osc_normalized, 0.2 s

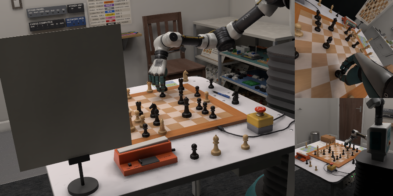R 492 -450 55, 0 0 -100, 79 61 0, 12, tips 15 33 125, 23 62 125, 6 59 126, -10 40 66, -21 39 60. Base. Camera 1428 901 591, -50 -80 -33, -83 55 -7

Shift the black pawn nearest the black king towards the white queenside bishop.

[0.002, 0.001, 0.004, 0.000, 0.000, 0.000, 0.79, 0.000, -0.018, -0.004, 0.000, -0.015, 0.000, 0.000, 0.014, -0.004, 0.000, 0.000, 0.000, 0.000, 0.000, 0.000, 0.000, 0.000, 0.000]
